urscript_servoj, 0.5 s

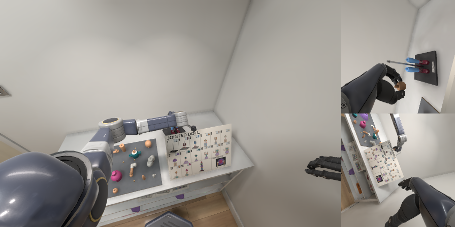R joints 91 65 -45 114 98 -101 -49, 359 -363 433, 30 -17 -94, 51 86 0, 96, tips 15 -12 123, 21 106 124, 4 106 125, -13 107 122, -28 104 102. L joints 31 65 -90 80 19 -86 49, 590 220 213, -4 48 -87, -100 -9 0, 19, tips 16 -30 125, 23 -66 126, 7 -62 125, -10 -43 56, -22 -42 51. Torso joints 661. Base. Camera 111 29 788, 69 27 -68, 36 -93 0
servoj([1.5914, 1.1419, -0.7816, 1.9857, 1.7068, -1.7563, -0.8592]) # right
rq_move(0) # right
set_thumb([0.015, -0.012, 0.123]) # right
set_index([0.021, 0.106, 0.124]) # right
set_middle([0.004, 0.106, 0.125]) # right
set_ring([-0.013, 0.107, 0.122]) # right
set_little([-0.028, 0.104, 0.102]) # right
servoj([0.5330, 1.1351, -1.5682, 1.3955, 0.3355, -1.4978, 0.8609]) # left
rq_move(205) # left
set_thumb([0.016, -0.030, 0.125]) # left
set_index([0.023, -0.066, 0.126]) # left
set_middle([0.007, -0.062, 0.125]) # left
set_ring([-0.010, -0.043, 0.056]) # left
set_little([-0.022, -0.042, 0.051]) # left
set_torso([0.661])
set_base([0.000, 0.000, 0.0000])

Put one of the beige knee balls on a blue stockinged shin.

servoj([1.5922, 1.1419, -0.7805, 1.9867, 1.7082, -1.7569, -0.8585]) # right
servoj([0.1483, 1.1991, -1.4520, 0.7962, 0.3995, -1.2507, 0.7854]) # left
rq_move(245) # left
set_thumb([0.018, -0.047, 0.120]) # left
set_index([0.022, -0.055, 0.123]) # left
set_middle([0.006, -0.057, 0.123]) # left
set_little([-0.021, -0.042, 0.051]) # left
set_base([0.000, 0.000, -0.0002])
